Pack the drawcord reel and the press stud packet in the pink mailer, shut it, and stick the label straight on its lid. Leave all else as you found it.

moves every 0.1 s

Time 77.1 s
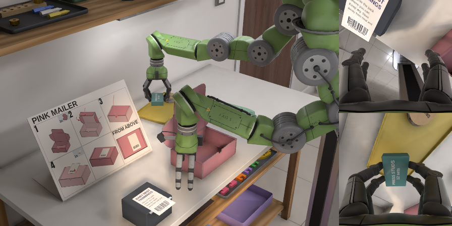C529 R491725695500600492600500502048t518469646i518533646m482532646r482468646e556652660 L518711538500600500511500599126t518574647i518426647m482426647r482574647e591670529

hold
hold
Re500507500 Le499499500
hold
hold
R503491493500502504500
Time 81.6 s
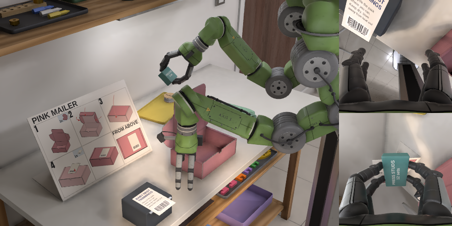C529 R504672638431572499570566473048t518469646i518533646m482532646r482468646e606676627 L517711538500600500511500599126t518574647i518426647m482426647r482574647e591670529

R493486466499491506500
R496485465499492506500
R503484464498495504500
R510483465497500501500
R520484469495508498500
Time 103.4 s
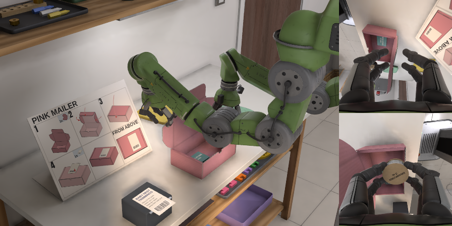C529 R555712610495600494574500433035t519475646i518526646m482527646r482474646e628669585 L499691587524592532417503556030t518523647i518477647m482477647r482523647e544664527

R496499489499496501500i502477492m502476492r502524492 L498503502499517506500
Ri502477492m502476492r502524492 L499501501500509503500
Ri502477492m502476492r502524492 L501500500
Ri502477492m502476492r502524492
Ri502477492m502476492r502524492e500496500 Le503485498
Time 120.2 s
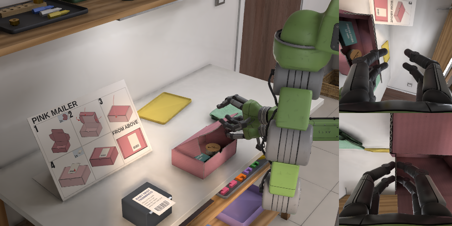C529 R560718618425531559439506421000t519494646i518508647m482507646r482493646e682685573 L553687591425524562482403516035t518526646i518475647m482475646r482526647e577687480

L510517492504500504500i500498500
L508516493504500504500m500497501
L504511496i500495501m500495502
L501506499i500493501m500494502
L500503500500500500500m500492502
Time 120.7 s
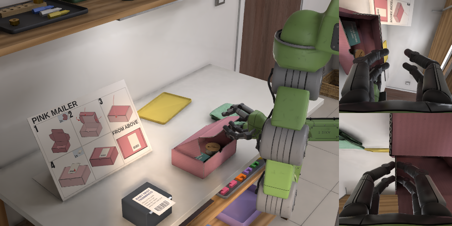C529 R560718618425530559439506421000t519494646i518508647m482507646r482493646e682685573 L556692588424517562487401510032t518526646i518478646m482478646r482526647e574687478

Ri500485493m500489495r500512494 Li500492502m500491502
Li500491502m500491502
Li500491502m500491502
Lm500491502
Li500492502m500491502
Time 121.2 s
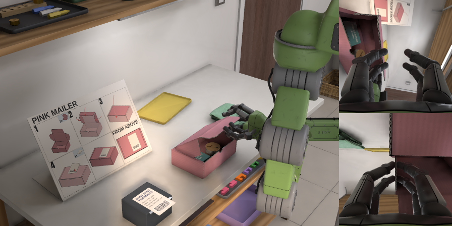C529 R560718618425530559439506421000t519494646i518508647m482507646r482493646e682685573 L556693588424517562487401511035t518526646i518475646m482475646r482526647e574687478

Li500492501
Lm500491501
Lm500492501
hold
hold
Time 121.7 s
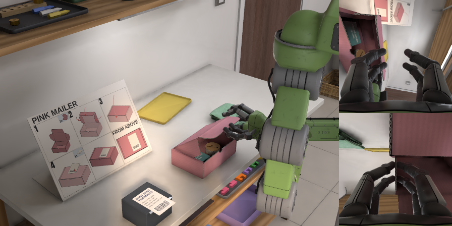C529 R560718618425530559439506421000t519494646i518508647m482507646r482493646e682685573 L556693588424517562487401511038t518526646i518472647m482472647r482526647e574687478

Rt499508496i500487494m500490496r500511495 Lm500494501
Rt500504498i500494497m500496498r500505498 Li500496501
Rt500499500i500501500m500501500r500499500 Lm500495501
hold
Rt500498500i500502500m500502500r500498500 Li500497501
Rt500498500i500502500m500502500r500498500 Lm500496501
Rt500496500i500503500m500504500r500496500 Lm500497501
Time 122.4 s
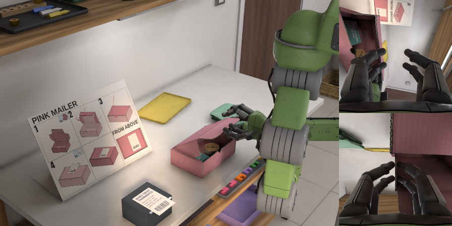C529 R560718618425530559439506421003t519491647i518511647m482509646r482490646e682685573 L556693588424517562487401511039t518526646i518471647m482471647r482526647e574687478

Rt500494500i500505500m500505500r500494500 Li500499500
Rr500496500 Lm500499500
Rm500503500 Li500500499
Li500501500m500499500
R504499499 Lm500499500
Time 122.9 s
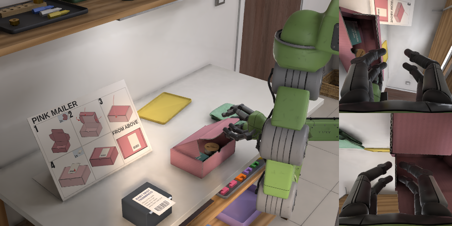C529 R560718618425530559439506421014t519485647i518515647m482514646r482486646e682685573 L556693588424517562487401510038t518526646i518472647m482472647r482526647e574687478

R510497497 Lm500499500
R519494492 Li500501500m500499500
R527491489
R530490501502500496500
R529490519504499490500
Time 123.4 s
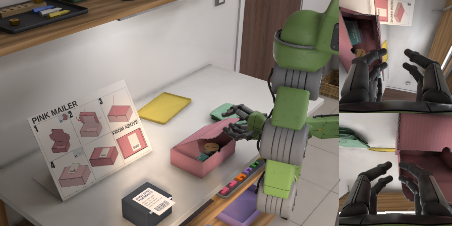C529 R570715616426531559440508420014t519485647i518515647m482515646r482486646e692680574 L556693588424517562487401510037t518526646i518474647m482473646r482526647e574687478

R518490532505499486500 Lm500499501
R504487535506498484500
R494486536507497482500
R484484536506494477500
R472480535504491471500 Lm500498500
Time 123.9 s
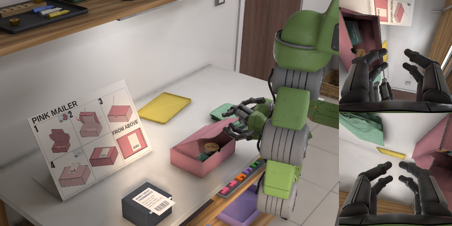C529 R572709633435546560450533420014t519485647i518515647m482515646r482486646e680678558 L556693588424517562487401510036t518526646i518474647m482474647r482526647e574687478

R459477528502487468500
R450478518499484469500
R446484508496482471500
R444489500494481474500
R444497494493479476500 Li500499500
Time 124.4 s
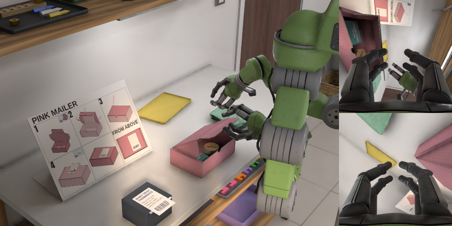C529 R548701641452576543495546412014t519485647i518515647m482515646r482485646e642678579 L556693588424517562487401511036t518526646i518474647m482474647r482526647e574687478

R445504490492478478500 Lm500497500
R448513489492476480500
R451521488492475483500
R456530488492474485500
R460536488492473486500 Li500498500m500497501
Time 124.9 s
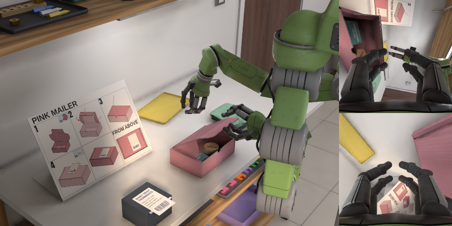C529 R522709635469594515546528416014t519485647i518515647m482515646r482485646e609665594 L556693588424517562487401511036t518526646i518474646m482474646r482526647e574687478

R466542489493474488500 Li500499500
R472546490494476491500
R484546491495482494500
R495542492497489497500
R504537493499495499500
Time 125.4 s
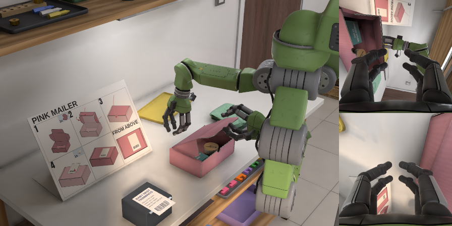C529 R509730630484599496576510436014t519485647i518515647m482515646r482485646e590658602 L555693588424517562487401510037t518526646i518473646m482473646r482526647e574687478

R507530494
R507519496
R504509498
hold
hold
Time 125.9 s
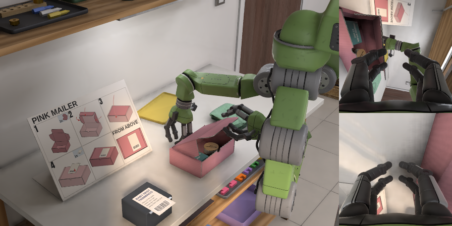C529 R511738629484599496577510437014t519485647i518515647m482515646r482485646e591661601 L556693588424517562487401510037t518526646i518473646m482473647r482526647e574687478

R503499498 Lm500499501
R505499497 L500500501
R505499497500501500500 L497500503501500501500
L494501505502501503500
Ri500500499 L496510503505500507500i500499501
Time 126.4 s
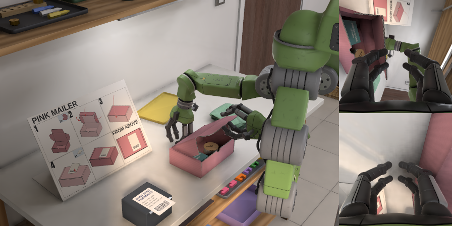C529 R512738628483599496577511436013t519485647i518514647m482512646r482485646e592662600 L554693589424515563488401509033t518526646i518477645m482478646r482526647e575687478

Rm500503501 L500520500508500511500i500496502m500493502
Rm500505501 L501527499510500513500i500493502m500490502
L499528501511500513500i500490503m500486503
Ri500504501m500506501 L496526505509500512500i500489503m500484503
Rm500506501 L493522507506500508500m500488502
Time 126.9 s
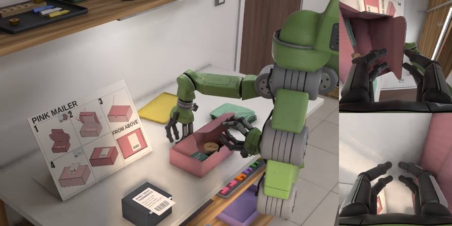C529 R512738628484599496577510436013t519485647i518514646m482515647r482485646e592662600 L554704589423489563508401493038t518526646i518473647m482471647r482526647e576690480

Ri500501500m500503500 L492513507498500497500i500499500m500501500
Rm500501500 L490506507489500487500i500502499m500505499
L490500508484500481500i500503499
Rm500499500 L491498508482500479500
L492497508481500477500
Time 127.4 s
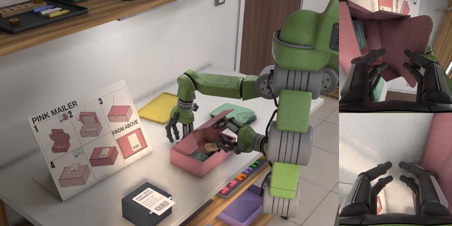C529 R512738628484599496576510436014t519485647i518515646m482517647r482485646e592662600 L548708593423516562488401510037t518526646i518473646m482473647r482526647e579689480

Rm500499500 L492498508481500477500
Rm500498500 L492498508481501478500
L493500508482501478500
L496504506484500480500
L499510503487500484500
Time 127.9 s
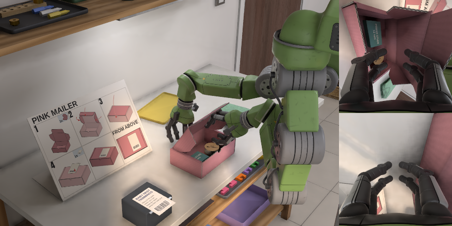C529 R512738628484599496576510436014t519485647i518515646m482515647r482485646e592662600 L545710597439561550453421539037t518526646i518473646m482473646r482526647e584687490

L501516500490500488500
L502519498492500490500
L503517497491500489500
L503511498488500486500
L502505499485500482500
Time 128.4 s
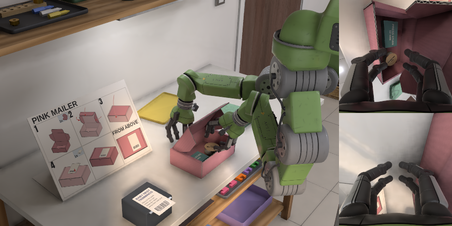C529 R512738628484599496576510436014t519485647i518515646m482515647r482485646e593662600 L546718596454580538438441551037t518526646i518473646m482473646r482526647e584686498

L502501499482500479500
L502503498482500478500
L503506498483500480500
L503510498487500485500
L503512498492500491500
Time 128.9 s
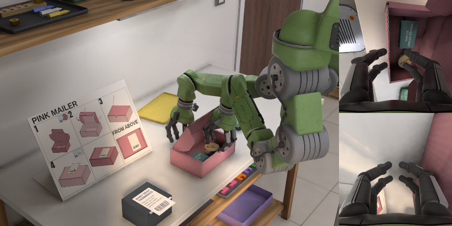C529 R512738628484599496576510436014t519485647i518515646m482515647r482485646e593662600 L547722595485598513425480563037t518526646i518473646m482473646r482526647e579680516

L502513497496500495500
L502512497
L501507499
hold
hold
